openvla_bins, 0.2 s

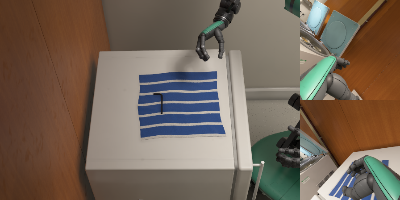R 228 -160 1798, 14 96 -23, -98 10 -18, 33, tips 15 22 125, 21 70 126, 4 71 125, -12 71 122, -28 74 109. L 406 120 1482, -89 -34 29, 44 -55 71, 96, tips 15 12 123, 21 -106 124, 4 -106 125, -13 -107 122, -28 -104 102. Camera 1518, -6 -59 -80

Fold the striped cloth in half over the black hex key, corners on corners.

130 149 120 147 122 109 78 128 128 128 128 126 128 128 126 128 128 126 128 128 128 128 128 128 128 128 128 128 255 128 128 128 128 128 128 128 128 128 128 128 128 128 128 128
